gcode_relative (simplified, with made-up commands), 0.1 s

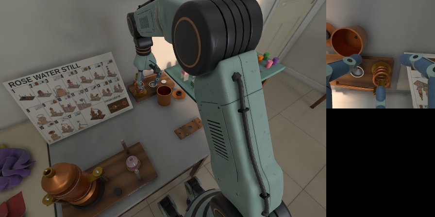R 532 -40 175, 1 0 -100, 44 90 0, 69, tips 0 -42 147, 37 21 147, -37 21 147. Base. Camera 42 171 627, 53 -33 -78, -52 -85 0

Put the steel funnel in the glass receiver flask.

G91 G1 X17.7 Y-13.7 Z-5.6 A0.1 B0.2 C3.9 S68.9
